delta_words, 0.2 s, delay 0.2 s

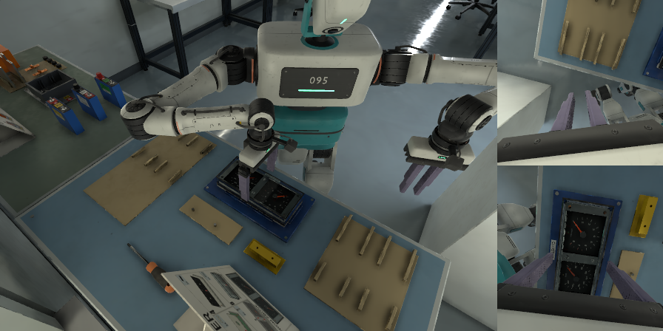R 34 674 513, 0 100 0, -59 0 -81, 128. L 448 612 443, 0 100 0, -98 0 21, 26. Base. Camera 748, 0 76 65, 100 -1 0

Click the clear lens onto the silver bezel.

R left 47 up 58 near 7 tipaway 0 L right 0 B500500500
